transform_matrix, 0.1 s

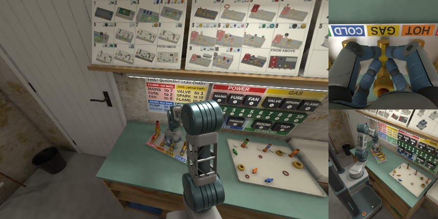R 508 218 63, 0 0 -100, 89 46 0, 12, tips 0 -16 157, 16 0 156, 0 16 156, -16 0 156. Base. Camera 25 180 735, 78 15 -61, 19 -98 0
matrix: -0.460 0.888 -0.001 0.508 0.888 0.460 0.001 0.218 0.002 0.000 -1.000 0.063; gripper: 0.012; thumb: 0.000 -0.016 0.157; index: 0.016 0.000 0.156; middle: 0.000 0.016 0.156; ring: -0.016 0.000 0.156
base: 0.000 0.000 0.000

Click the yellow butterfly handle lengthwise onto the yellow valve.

matrix: -0.460 0.888 0.000 0.508 0.888 0.460 0.001 0.218 0.001 0.001 -1.000 0.063; gripper: 0.014; thumb: 0.000 -0.018 0.157; index: 0.018 0.000 0.157; middle: 0.000 0.018 0.157; ring: -0.018 0.000 0.156
